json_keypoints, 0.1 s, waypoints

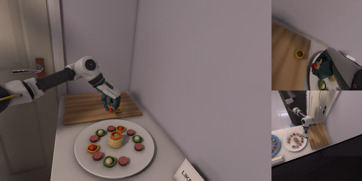R 586 -337 74, 0 0 -100, 68 -73 0, 9, tips 15 29 124, 16 62 126, 6 44 69, -10 40 61, -21 40 55. Base. Camera 157 -765 432, 75 53 -39, 61 -79 11
{"arm": {"points": [586.2, -337.0, 193.6, 576.5, -326.2, 73.7, 595.9, -347.1, 73.6], "thumb": [15.2, 29.5, 124.0], "index": [15.6, 62.5, 125.5], "middle": [6.4, 43.7, 68.9], "ring": [-9.8, 40.0, 61.1], "little": [-21.4, 39.6, 55.3]}, "base": [0.0, 0.0, 0.000]}

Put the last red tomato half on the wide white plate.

{"arm": {"points": [563.0, -393.9, 198.6, 556.5, -385.7, 78.6, 569.4, -401.0, 78.6], "thumb": [15.3, 35.1, 122.6], "index": [15.5, 57.5, 124.2], "middle": [6.4, 43.7, 65.9], "ring": [-9.8, 41.0, 59.1], "little": [-21.4, 40.6, 53.3]}, "base": [0.5, -0.2, 0.000]}
